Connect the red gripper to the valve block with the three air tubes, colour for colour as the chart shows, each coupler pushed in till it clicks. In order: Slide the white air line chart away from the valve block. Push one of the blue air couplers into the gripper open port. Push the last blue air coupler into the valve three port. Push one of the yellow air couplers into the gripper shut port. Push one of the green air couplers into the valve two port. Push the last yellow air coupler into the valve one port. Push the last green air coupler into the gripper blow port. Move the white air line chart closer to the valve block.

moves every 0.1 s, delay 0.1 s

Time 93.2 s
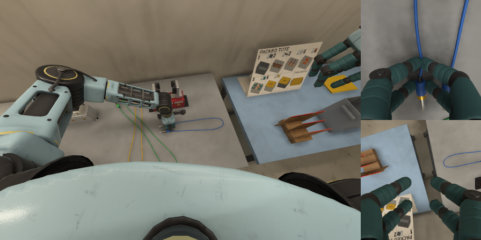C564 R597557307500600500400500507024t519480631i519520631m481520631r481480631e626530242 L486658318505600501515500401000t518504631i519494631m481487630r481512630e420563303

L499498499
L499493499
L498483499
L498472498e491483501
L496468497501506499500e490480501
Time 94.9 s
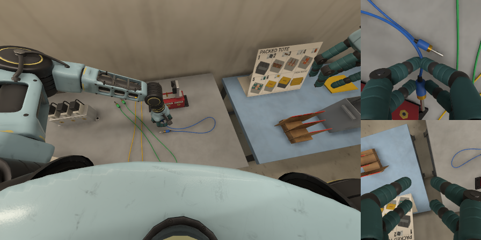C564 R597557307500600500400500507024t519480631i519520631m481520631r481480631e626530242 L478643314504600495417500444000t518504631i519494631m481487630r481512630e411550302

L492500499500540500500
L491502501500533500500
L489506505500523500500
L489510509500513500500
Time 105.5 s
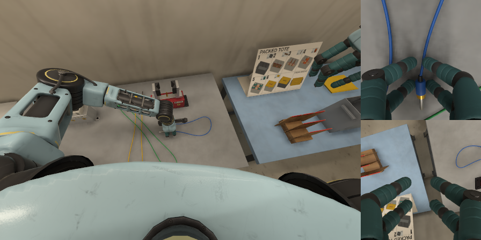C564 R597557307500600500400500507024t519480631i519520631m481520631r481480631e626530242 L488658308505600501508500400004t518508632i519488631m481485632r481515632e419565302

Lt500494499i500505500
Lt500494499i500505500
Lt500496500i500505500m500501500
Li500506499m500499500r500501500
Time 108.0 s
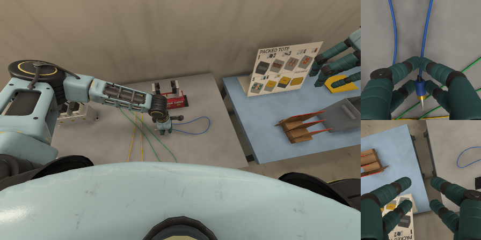C565 R597557307500600500400500507024t519480631i519520631m481520631r481480631e626530242 L481647307506600501500501400000t518502631i519493633m481487630r481512630e410557300

L424495489499530500500
L423497489499530500500e444491443
L423497489500530501500t500470478e449496435
L422498489500530501500e457497432
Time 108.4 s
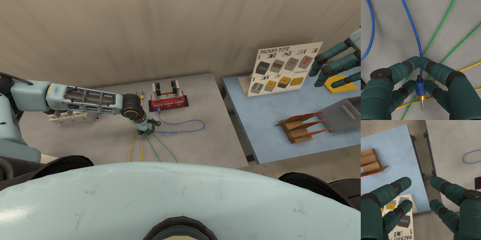C564 R597557307500600500400500507024t519480631i519520631m481520631r481480631e626530242 L457645304506600499467501405000t519502631i519493633m481487630r481512630e391551285

L421497489500531501500
L422497490500531501500
L422497490499530501500
L422498489499530501500
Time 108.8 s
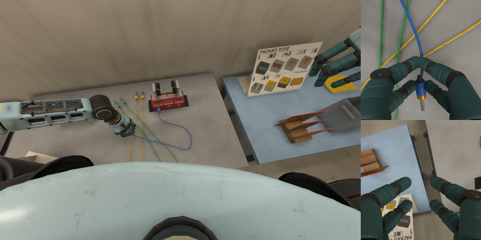C564 R597557307500600500400500507024t519480631i519520631m481520631r481480631e626530242 L432644301506600497437501422000t518502631i519493633m481487630r481512630e377550262

L422498489500530501500
L422498489500530501500
L421497489500530501500
L422497489500530501500
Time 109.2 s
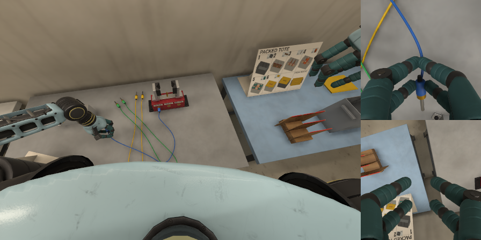C564 R597557307500600500400500507024t519480631i519520631m481520631r481480631e627530242 L406643298504600495414501448000t518502631i519493633m481487630r481512630e374548243

L424498490500530501500
L429499493500528501500
L442504500500522502500
L458510508500515502500
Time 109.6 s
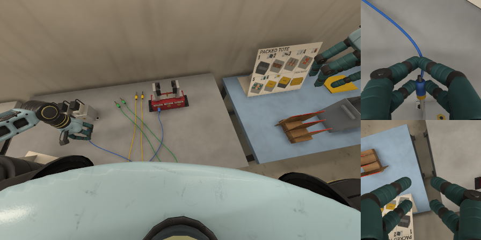C564 R597557307500600500400500507024t519480631i519520631m481520631r481480631e627530243 L381642296503600494402502480000t518502631i519493633m481487630r481512630e374547234

L474514514500509501500
L486515515
L493511511
hold
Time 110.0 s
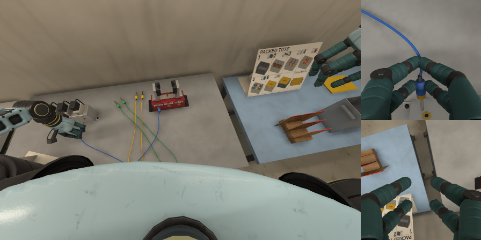C564 R597557307500600500400500507024t519480631i519520631m481520631r481480631e627530242 L370646299502600493400501493000t518502631i519493633m481487630r481512630e374547240

hold
hold
hold
hold
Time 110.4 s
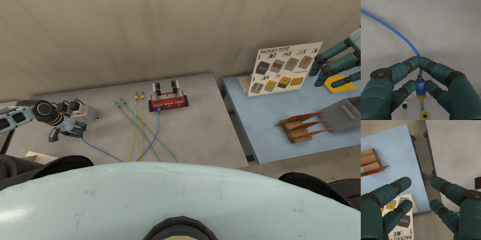C564 R597557307500600500400500507024t519480631i519520631m481520631r481480631e627530242 L369648301501600494400501494000t518502631i519493633m481487630r481512630e374548243

hold
hold
L502499499
hold
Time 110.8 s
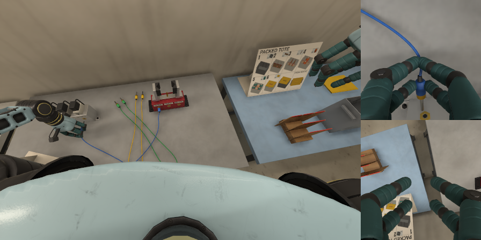C564 R597557307500600500400500507024t519480631i519520631m481520631r481480631e627530242 L369648301501600494400501494000t518502631i519493633m481487630r481512630e374548243

hold
hold
hold
L500500501500499500500
L499500503
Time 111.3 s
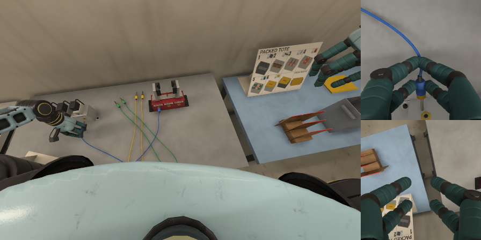C564 R597557307500600500400500507024t519480631i519520631m481520631r481480631e627530242 L370648301501600494400501494000t518502631i519493633m481487630r481512630e374548243

L499500505499498501500
L499500506499498501500
L499500506499498501500
L498500506499498500500
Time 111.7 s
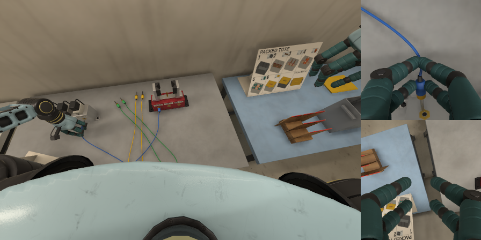C564 R597557307500600500400500507024t519480631i519520631m481520631r481480631e627530242 L369648303501600493400500491000t518502631i519493633m481487630r481512630e374548245

L498500506
L499500506500499500500
L499500506
L499499506
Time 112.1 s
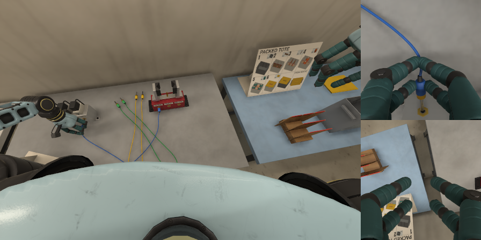C564 R597557307500600500400500507024t519480631i519520631m481520631r481480631e627530242 L369648305501600492401500490000t518502631i519493633m481487630r481512630e374548247

L499499505502499501500
L499500505504498501500
L500500505505498501500
L499500505506498501500
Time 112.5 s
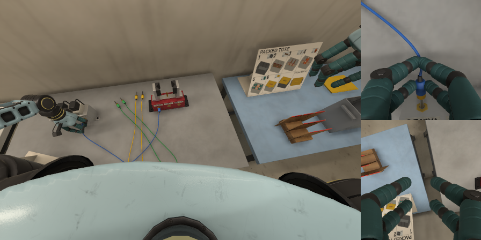C564 R597557307500600500400500507024t519480631i519520631m481520631r481480631e627530242 L368649307500600494401500488000t518502631i519493633m481487630r481512630e374549249

L499500506506499501500
L499500506506498500500
L499500507505499500500r500462472
L499500507504499500500
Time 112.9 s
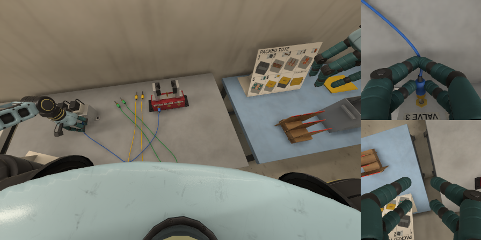C564 R597557307500600500400500507024t519480631i519520631m481520631r481480631e626530243 L368649309500600500401500487000t518502631i519493633m481487630r481512630e374548248

L499500508
L499499509
L499499510
L498499511
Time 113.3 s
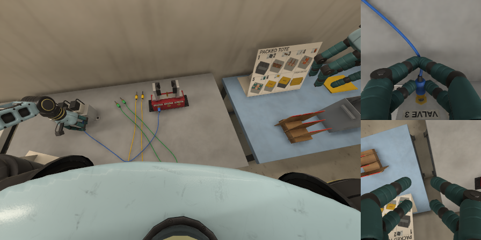C564 R597557307500600500400500507024t519480631i519520631m481520631r481480631e626530243 L368649311500600502401500486000t519502631i519493633m481487630r481512630e374549249

L498500512
L498500512
L498499511
L498499511
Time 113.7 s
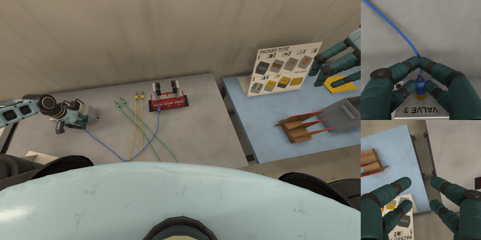C564 R597557307500600500400500507024t519480631i519520631m481520631r481480631e626530243 L367649313500600502401500486000t519502631i519493633m481487630r481512630e374549251

L498499511
L498500512
L500501501500500500500
L500500501501500500500
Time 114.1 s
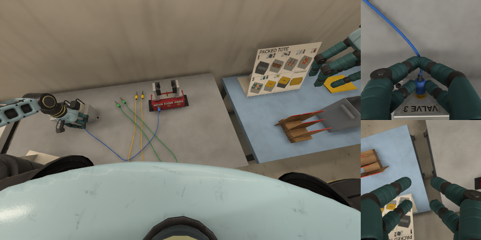C564 R597557308500600500400500507024t519480631i519520631m481520631r481480631e626530244 L367649315500600502401500486000t519502631i519493633m481487630r481511630e374549253

hold
hold
hold
hold
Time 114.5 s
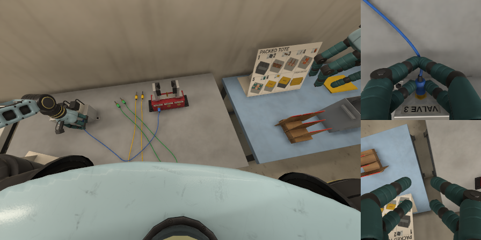C564 R597557307500600500400500507024t519480631i519520631m481520631r481480631e626530243 L367649313500600502401500486000t518502631i519493633m481487630r481512630e374549251

L501500500501499500500
L501500498
hold
L501500498
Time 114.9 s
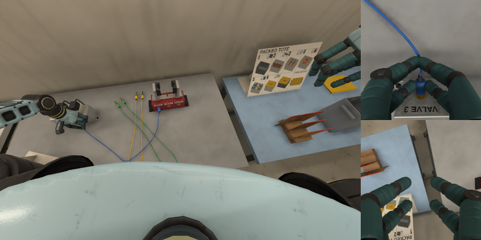C564 R597557307500600500400500507024t519480631i519520631m481520631r481480631e627530243 L367649313500600503401500486000t518502631i519493633m481487630r481512630e375549250

hold
hold
L501499497
hold
hold
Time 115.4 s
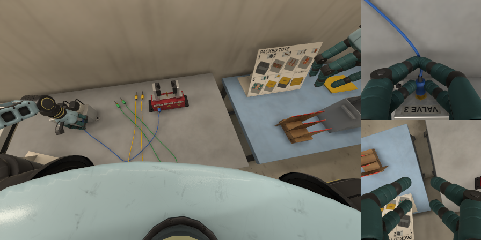C564 R597557307500600500400500507024t519480631i519520631m481520631r481480631e627530242 L368649312500600503401500486000t518502631i519493633m481487630r481512630e375549249

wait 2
L501498497t500474481i500540467m500536475r500465475
L501496496t500490492i500522484m500521489r500480489
L501491495t500511499i500497496m500501499r500500499
L502485493t500518500i500487499m500493501r500508501
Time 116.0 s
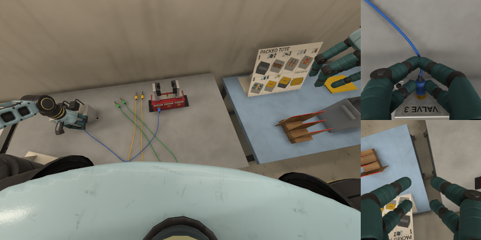C565 R597557307500600500400500507024t519480631i519520631m481520631r481480631e627530242 L368649312500600503401500486000t518502631i519493632m481487630r481512630e375548248

L506475490m500492501r500509501
L514469492
L530474501499499500500m500496501r500504501
L548484513m500499500
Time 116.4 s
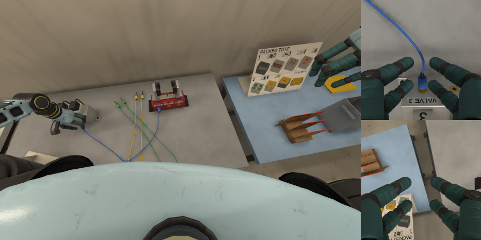C564 R597557307500600500400500507024t519480631i519520631m481520631r481480631e627530242 L369642310500600503401500485021t518519631i519482631m481481631r481519630e374547243

L563493523498498500500
L572498528498498500500
L576499530498497499500
L576500531498497499500
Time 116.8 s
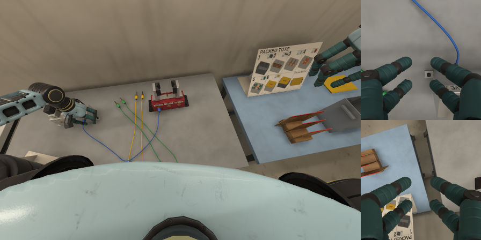C564 R597557307500600500400500507024t519480631i519520631m481520631r481480631e627530242 L388638316499600501401499483023t518520631i519480631m481480631r481521631e374548249

L574500536498497499500e518505560
L570500541498498499500e527505567
L565499549498498499500
L560499555498498499500
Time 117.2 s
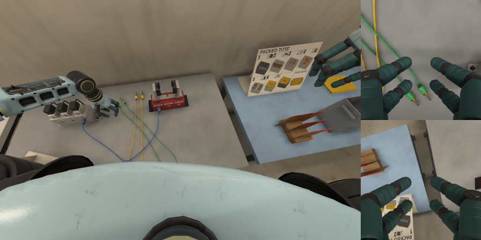C564 R597557307500600500400500507024t519480631i519520631m481520631r481480631e627530242 L412638328499600499402499480024t518520631i519480631m481480631r481521631e380550268

L556499561499497499500
L552501562499497499500
L544508556
L536515546500498499500
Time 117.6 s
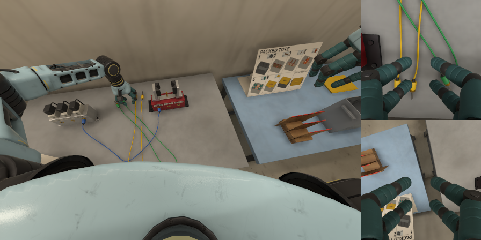C565 R597557307500600500400500507024t519480631i519520631m481520631r481480631e626530242 L431639347500600495403499477024t518520631i519480631m481480631r481521631e395553289

L523522529
L511523515
L503517505e514508506
hold
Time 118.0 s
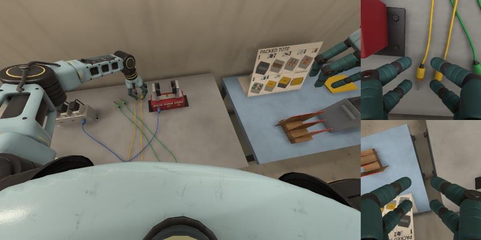C565 R597557307500600500400500507024t519480631i519520631m481520631r481480631e626530241 L441645360501600494403499476024t518520631i519480631m481480631r481521631e410559299

hold
hold
hold
L499500499
hold
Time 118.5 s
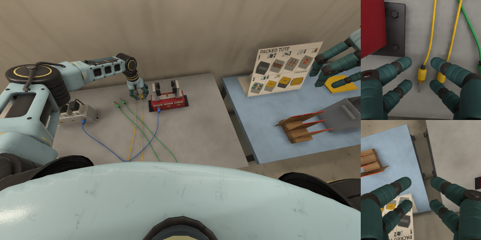C565 R597557307500600500400500507024t519480631i519520631m481520631r481480631e626530242 L441647360501600495403500476024t518520631i519480631m481480631r481521631e411559300

L498500498
L497500498
hold
hold
hold
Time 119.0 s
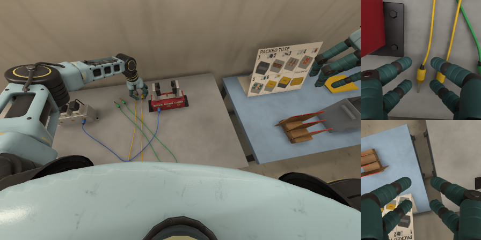C565 R597557307500600500400500507024t519480631i519520631m481520631r481480631e626530242 L440647360501600495403500476024t518520631i519480631m481480631r481521631e411559300

L499505499500504500500
L498512500500508500500
L498518500500510500500
L498520500500510499500
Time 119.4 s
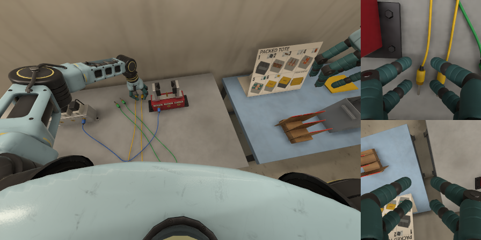C565 R597557307500600500400500507024t519480631i519520631m481520631r481480631e626530242 L440650360501600495402500481024t518520631i519480631m481480631r481521631e411560300

L498520499500508499500
L499517499
L499514499
L499510499
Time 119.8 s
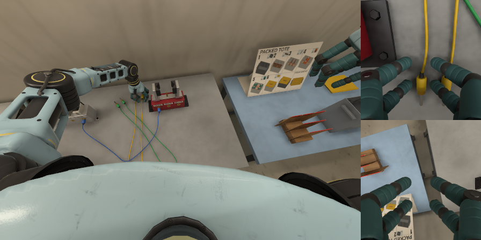C565 R597557307500600500400500507024t519480631i519520631m481520631r481480631e626530242 L440656361501600494401501489024t518520631i519480631m481480631r481521631e415565300

hold
L500502499
hold
Lr500499500
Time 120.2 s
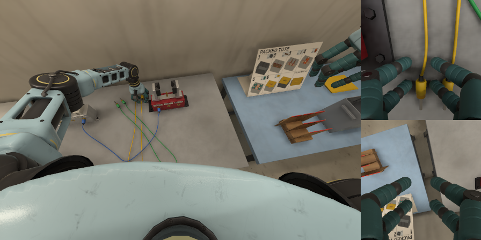C564 R597557307500600500400500507024t519480631i519520631m481520631r481480631e626530242 L439658361501600495401500489024t518520631i519480631m481480631r481521631e416566300

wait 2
Lt500496500i500505500m500504500r500496500
hold
Lt500496500i500505500r500496500
Lt500496500i500505500m500504500r500496500
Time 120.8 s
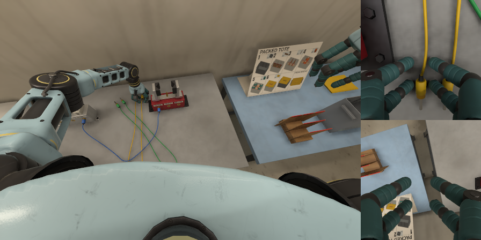C564 R597557307500600500400500507024t519480631i519520631m481520631r481480631e626530242 L439658361501600495401500489016t518517631i519484631m481483631r481519631e416566300

Lt500496500i500505500m500504500r500496500
Lt500496500i500505500m500504500r500496500
Lt500496500i500505500m500504500r500496500
Lt500496500i500505500m500501500r500496500
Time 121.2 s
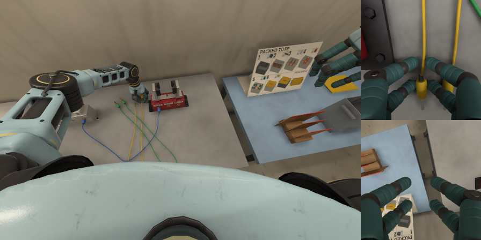C564 R597557307500600500400500507024t519480631i519520631m481520631r481480631e626530242 L440658361501600495401500489007t518512631i519489631m481486631r481516631e416566300

Lt500496500i500505500m500499500r500501500
Lt500496500i500505500r500501500
Lt500495500i500506500
Lt500494499i500507499
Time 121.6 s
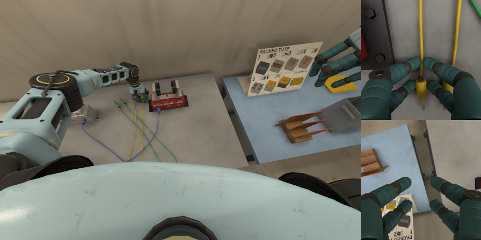C564 R597557307500600500400500507024t519480631i519520631m481520631r481480631e626530242 L440658361501600495401500489001t518510632i519493632m481486631r481516631e416566300

Lt500497499i500504498m500501500r500499500
Lt500485493i500521489m500518493r500482493
Lt500475485i500535474m500534480r500467481
Lt500468478i500544462m500541470r500459471
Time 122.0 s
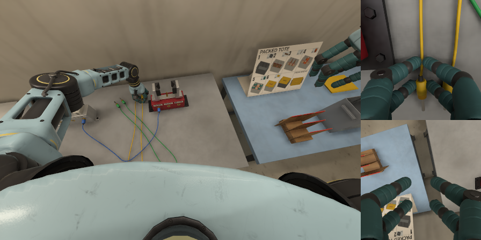C564 R597557307500600500400500507024t519480631i519520631m481520631r481480631e626530242 L440658361501600495401500489000t518509632i519493632m481487630r481514630e416566300

Li500543462
hold
L499500498i500542463
L499495498
L499488498
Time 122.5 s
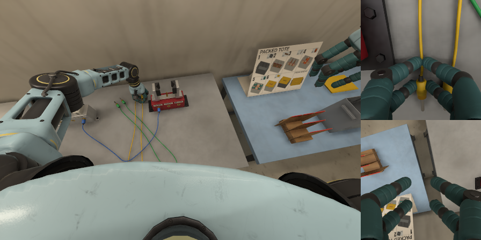C565 R597557307500600500400500507024t519480631i519520631m481520631r481480631e626530242 L440658361501600495401500489000t518509632i519494632m481488630r481513630e416566300

L499475498
L499465494
L499459480e470472491
L499459462
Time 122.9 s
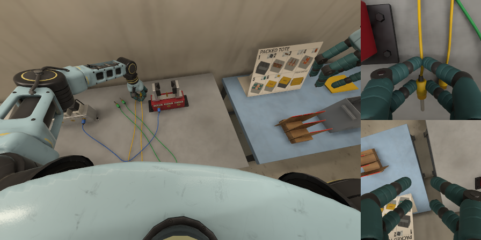C565 R597557307500600500400500507024t519480631i519520631m481520631r481480631e626530242 L440650360501600495401500489000t518509632i519494632m481488630r481513630e412562299

L498468444499500500500
L498478431498500500500
L499488425
L503495423e467491467
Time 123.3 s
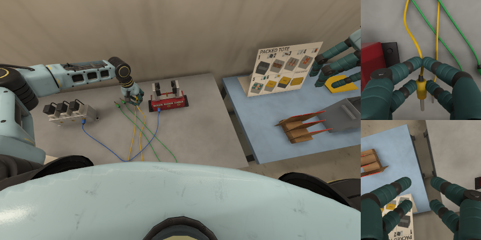C565 R597557307500600500400500507024t519480631i519520631m481520631r481480631e626530242 L439640342500600495401500489000t518508631i519495632m481488630r481513630e397554292

L516499427
L532501436497500499500
L550502454
L564503473
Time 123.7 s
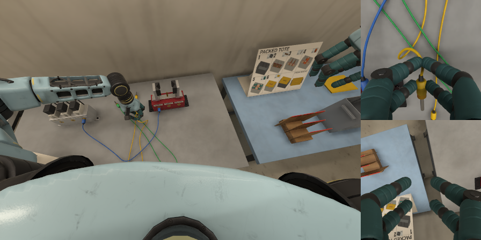C564 R597557307500600500400500507024t519480631i519520631m481520631r481480631e627530242 L446639320501600494401500489000t518508631i519495631m481488630r481513630e389551283

L572504488498500500500
L575504497e554512543
L574504501499499499500e557510539
L569505503t500470480
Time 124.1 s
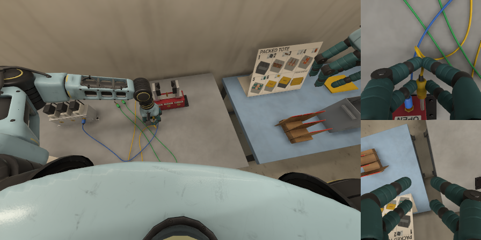C565 R597557307500600500400500507024t519480631i519520631m481520631r481480631e626530242 L469641316500600492401499489000t518508631i519495631m481488630r481513630e400555294

L554509508
L537514514500500499500
L519516518
L506516518
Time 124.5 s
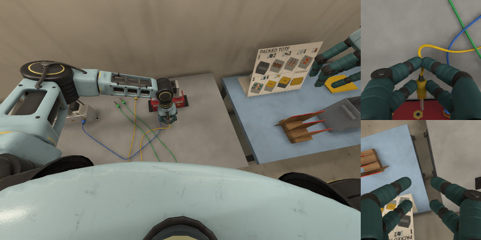C564 R597557307500600500400500507024t519480631i519520631m481520631r481480631e626530242 L486645319500600491401499488000t518508631i519495631m481489630r481513630e417559303

L499511513
L498506507
hold
hold
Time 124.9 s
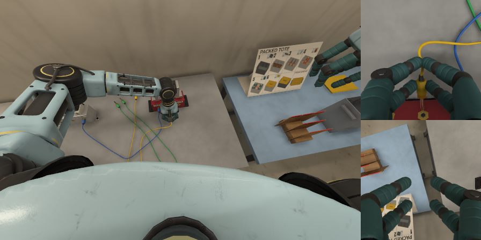C565 R597557307500600500400500507024t519480631i519520631m481520631r481480631e626530242 L487648323501600491401500488000t518508631i519495631m481489630r481513630e421562303

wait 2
L498500500
L498500502
L498500504500499500500
L498500505
